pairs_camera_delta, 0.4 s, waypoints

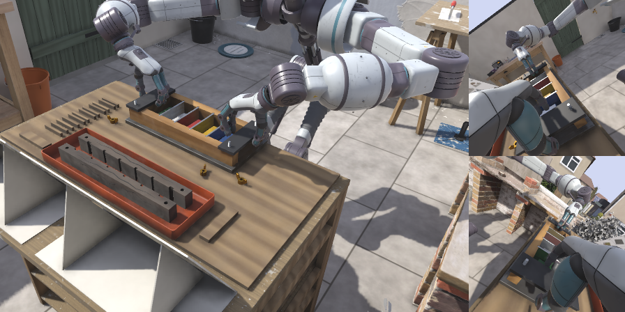R -273 -199 1364, 1 83 56, 81 31 -49, 66, tips 21 15 153, 30 101 154, 5 102 155. L 26 -65 1199, -10 76 64, 81 43 -39, 66, tips 21 -14 153, 30 -101 155, 5 -101 155. Base. Camera 1571, 4 -80 -60

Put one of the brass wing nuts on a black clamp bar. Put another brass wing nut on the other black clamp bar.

R: position x=+1 y=-27 z=-20 grip=-1 thumb thumb_x=+0 thumb_y=+0 thumb_z=+0 index index_x=+0 index_y=+0 index_z=+0 middle middle_x=+0 middle_y=+0 middle_z=+0 | L: position x=+2 y=-27 z=-19 grip=-1 thumb thumb_x=+0 thumb_y=-1 thumb_z=+0 index index_x=+0 index_y=+0 index_z=+0 middle middle_x=+0 middle_y=+0 middle_z=+0
